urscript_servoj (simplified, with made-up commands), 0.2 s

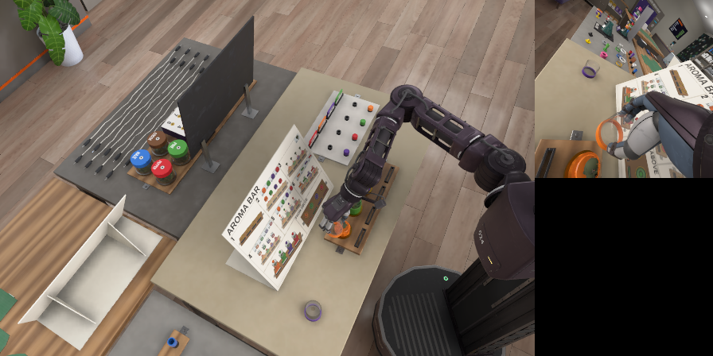R joints 89 62 -95 123 62 -55 42, 472 -154 130, 1 0 -100, 89 46 1, 42, tips 13 12 105, 21 67 105, 6 67 105, -8 36 47, -18 35 43. Torso joints 667. Base. Camera 619 363 1201, 3 -55 -83, -100 6 -8
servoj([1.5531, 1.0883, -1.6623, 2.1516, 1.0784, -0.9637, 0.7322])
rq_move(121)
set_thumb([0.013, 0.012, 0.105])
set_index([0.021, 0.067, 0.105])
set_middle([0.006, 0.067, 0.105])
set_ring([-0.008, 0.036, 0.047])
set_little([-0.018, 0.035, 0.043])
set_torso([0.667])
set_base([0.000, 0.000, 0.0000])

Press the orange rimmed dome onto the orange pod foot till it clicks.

servoj([1.5157, 1.2261, -1.6762, 2.2443, 1.0560, -0.9284, 0.6933])
rq_move(169)
set_thumb([0.015, 0.034, 0.100])
set_index([0.019, 0.055, 0.103])
set_middle([0.005, 0.055, 0.102])
set_ring([-0.009, 0.036, 0.047])
set_base([0.000, 0.000, 0.0001])
